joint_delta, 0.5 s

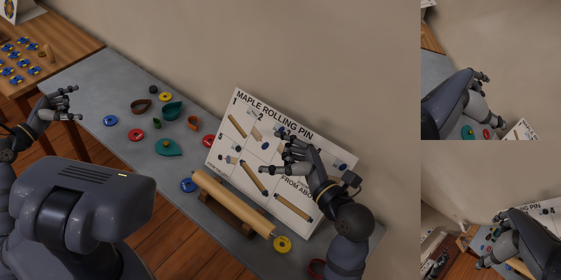R joints 43 23 -9 117 87 -70 68, 472 -45 1183, -32 94 -11, 95 32 1, 66, tips 15 -9 124, 15 101 125, 6 44 74, -10 40 66, -22 39 60. L joints -33 17 87 140 96 -52 63, 283 473 1130, 87 -49 1, -49 -87 -9, 66, tips 15 9 124, 16 -101 125, 6 -44 74, -10 -40 66, -22 -39 60. Torso joints 636. Base. Camera 20 -274 1795, 48 44 -76, 68 -73 0

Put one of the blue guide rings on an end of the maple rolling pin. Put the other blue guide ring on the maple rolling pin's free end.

R562492369520406469337481t500512500i500488501m501500500r500499500l501500500 L471602465404478437229481t500488500i500512500m500500500r500499500l500500500 B500500500
